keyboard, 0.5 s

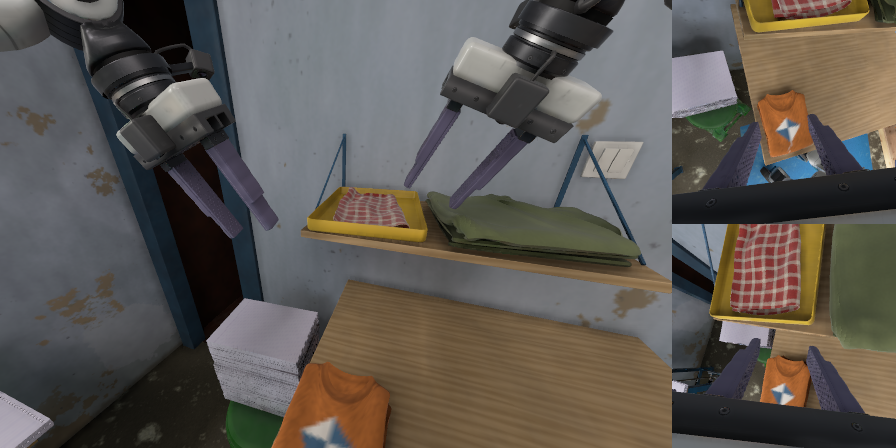R 150 82 336, -24 85 47, 90 37 -23, 64. L -126 125 300, 41 90 15, 87 -34 -37, 64. Base. Head -11 23. Camera 1411, 0 39 92, 100 0 0

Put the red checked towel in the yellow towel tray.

R> d3 f22 s61 k2 q1 j1 z3 L> a34 f19 s28 k1 e4 z3
